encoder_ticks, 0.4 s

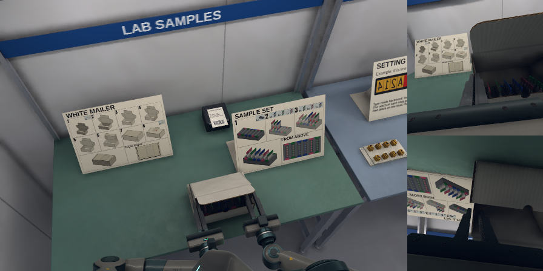R joints -8 41 -44 120 -65 -53 94, 514 -259 119, 99 -2 -12, 2 100 1, 20. L joints 36 10 -104 104 -49 -103 98, 515 -42 120, 99 1 -12, 1 -100 1, 2. Torso joints 903. Base. Camera 13 33 1292, 57 -13 -81, -24 -97 -2
1951,2520,1544,3409,1305,1449,3122,20,2460,2165,862,3226,1487,878,3161,2,903,0,0,2048

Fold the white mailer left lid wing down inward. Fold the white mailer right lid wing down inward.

1930,2527,1543,3429,1295,1438,3119,20,2460,2166,862,3227,1491,879,3159,3,903,0,0,2048
